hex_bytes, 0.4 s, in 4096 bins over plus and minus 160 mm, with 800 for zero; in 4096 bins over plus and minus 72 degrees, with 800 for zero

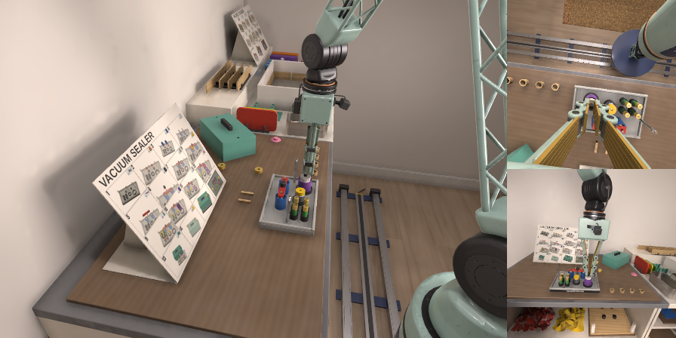R 179 550 866, 0 100 0, -20 0 -98, 10. Base. Camera 674, 1 55 84, 100 -2 0

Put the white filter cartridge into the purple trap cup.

7FF7FD8F5800800800F46800800800
